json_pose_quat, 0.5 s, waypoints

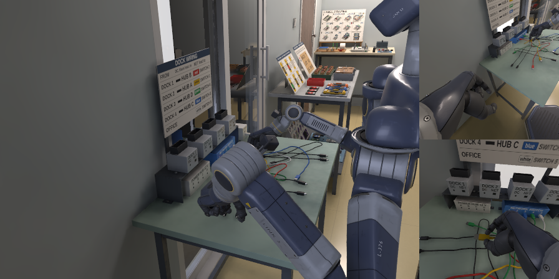R 521 -297 118, 12 52 -84, 98 -22 0, 0, tips 12 37 123, 18 60 125, 6 45 63, -10 42 56, -22 42 51. L 364 301 274, -16 -34 -93, -91 42 0, 14, tips 15 -26 124, 16 -68 126, 6 -43 74, -10 -41 66, -21 -39 59. Base. Camera 119 891 714, 41 -83 -38, -90 -42 -6
{"right": {"position": [0.521, -0.297, 0.118], "rotation": [0.174, -0.749, -0.601, -0.219], "gripper": 0.000, "thumb": [0.012, 0.037, 0.123], "index": [0.018, 0.060, 0.125], "middle": [0.006, 0.045, 0.063], "ring": [-0.010, 0.042, 0.056], "little": [-0.022, 0.042, 0.051]}, "left": {"position": [0.364, 0.301, 0.274], "rotation": [0.160, 0.528, -0.827, 0.104], "gripper": 0.014, "thumb": [0.015, -0.026, 0.124], "index": [0.016, -0.068, 0.126], "middle": [0.006, -0.043, 0.074], "ring": [-0.010, -0.041, 0.066], "little": [-0.021, -0.039, 0.059]}, "base": [0.000, 0.000, 0.000]}

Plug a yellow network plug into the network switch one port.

{"right": {"position": [0.566, -0.334, 0.113], "rotation": [0.105, -0.884, -0.372, -0.263], "thumb": [0.019, 0.061, 0.113], "index": [0.021, 0.033, 0.113], "ring": [-0.010, 0.043, 0.056], "little": [-0.021, 0.041, 0.051]}, "left": {"position": [0.364, 0.301, 0.273], "thumb": [0.015, -0.027, 0.124], "index": [0.015, -0.068, 0.126], "ring": [-0.010, -0.041, 0.065]}}
